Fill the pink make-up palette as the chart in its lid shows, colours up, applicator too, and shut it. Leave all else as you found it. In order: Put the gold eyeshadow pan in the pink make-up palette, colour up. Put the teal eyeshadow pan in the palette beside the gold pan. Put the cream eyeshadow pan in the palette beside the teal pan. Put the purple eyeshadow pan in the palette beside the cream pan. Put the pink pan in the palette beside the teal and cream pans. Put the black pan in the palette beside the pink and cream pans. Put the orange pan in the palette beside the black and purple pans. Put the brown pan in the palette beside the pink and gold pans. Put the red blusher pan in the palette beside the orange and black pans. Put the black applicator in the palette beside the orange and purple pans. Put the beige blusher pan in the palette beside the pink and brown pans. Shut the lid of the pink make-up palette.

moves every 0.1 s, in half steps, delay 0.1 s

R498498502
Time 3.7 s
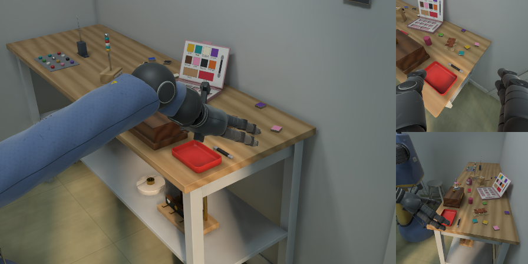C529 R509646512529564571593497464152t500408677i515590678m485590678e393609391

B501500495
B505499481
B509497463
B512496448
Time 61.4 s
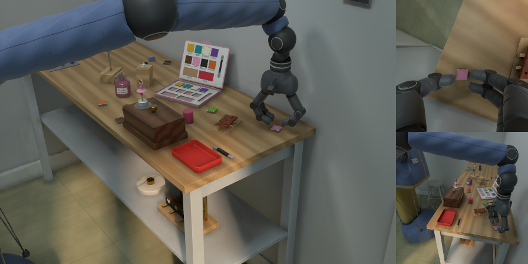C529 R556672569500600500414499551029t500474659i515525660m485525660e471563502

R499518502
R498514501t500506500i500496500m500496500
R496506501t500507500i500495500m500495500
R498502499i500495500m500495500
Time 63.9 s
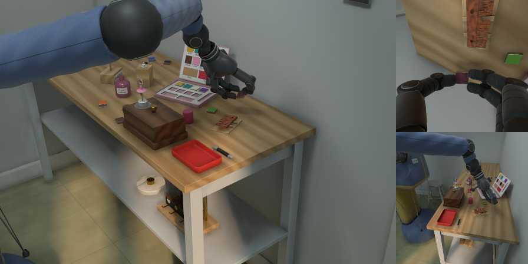C529 R528658597554580525426532559021t500478658i515521660m485521660e466563471

R401510588512500503500e514496558
R403508590506500516500e512486579
R409506588493500529500e510478601
R417508584482498539500e507476619
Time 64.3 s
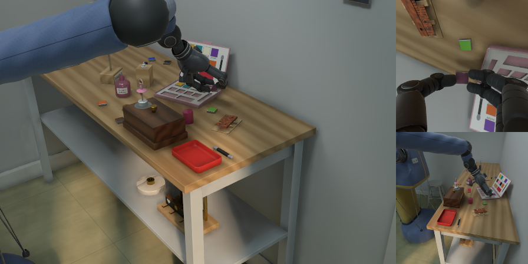C529 R506661618548583529424523561021t500478658i515521660m485521660e468560489

R424508582476498545500e505482633
R429510577472500546500e499484639
R436512569473500542500e491482637
R445514561476498539500e487492628
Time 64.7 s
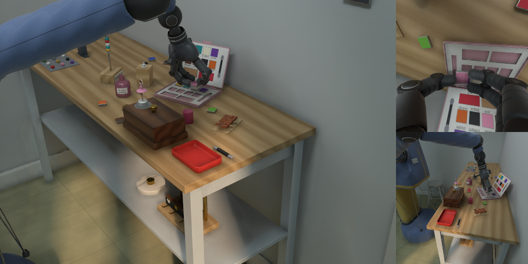C529 R492664632524596515420511559021t500478658i515521660m485521660e468556510

R452514549480498532500e490506605
R459518540484498525500e486504590
R469518528489500516500e488502567
R477514520493500508500e493508544
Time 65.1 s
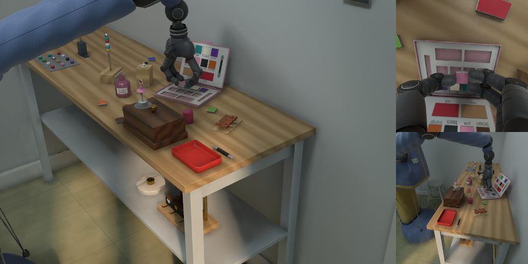C529 R483668641503600502418501557021t500478658i515521660m485521660e466554533

R486510511496500505500e500512523
R493506504
hold
hold
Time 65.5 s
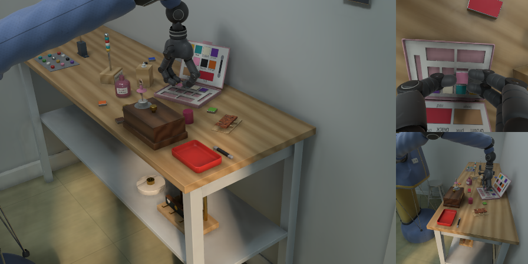C529 R481670643500600500418500557021t500478658i515521660m485521660e465555539

R498498501
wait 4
R498506501
R498516501
R498516499
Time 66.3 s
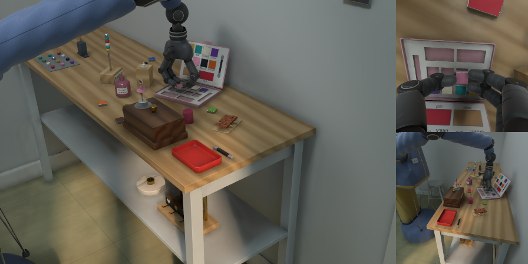C529 R481671643500600500418500557021t500478658i515521660m485521660e465555539

R498508499
R496504499
R496504501
R498502501
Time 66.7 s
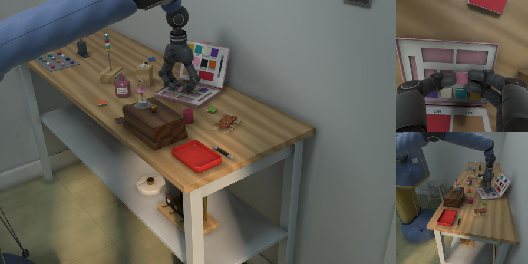C529 R480674643500600500418500557021t500478658i515521660m485521660e465557539

R498502501t500504498i500497499m500495497
R498500499
hold
hold
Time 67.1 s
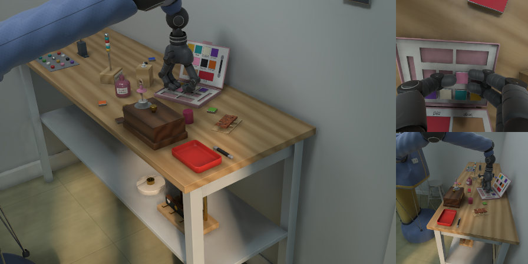C529 R481675643500600500418500557021t500478659i515521660m485521660e465558540

hold
Rt500502499i500498500m500498499
Rt500500499i500500501m500500501
R498492501t500498500i500502500m500502500
R498484501502500499500t500497500i500503500m500503500
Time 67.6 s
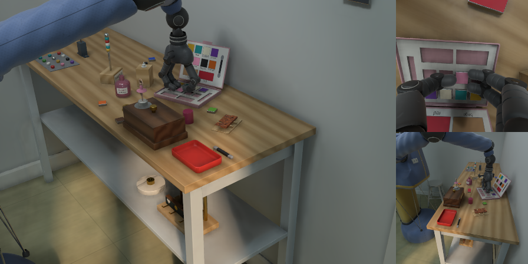C529 R481675643500600500418500557021t500478659i515521660m485521660e466558539

R494474507506500495500t500494500i500506499m500506499
R492462514509500492500t500493500i500507500m500507500
R487452531514500487500
R481448549523500480500e495478480
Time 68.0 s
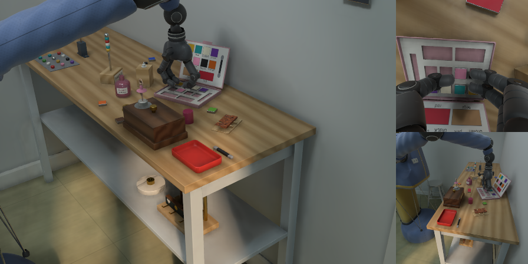C529 R480670645503600503418500557031t500473658i515526660m485526660e465556537

R474450565531500474500
R470452579536500471500
R465454590538500471500
R461454597537500473500e495498515
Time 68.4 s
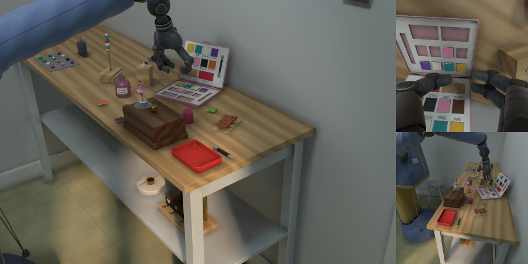C529 R476660658519595523418503557037t500469658i515529660m485529660e464552534

R455458603530498482500e490498541
R451464611519496491500e483498566
R458484615504496501500e476506597
R470512616486494513500e464520629
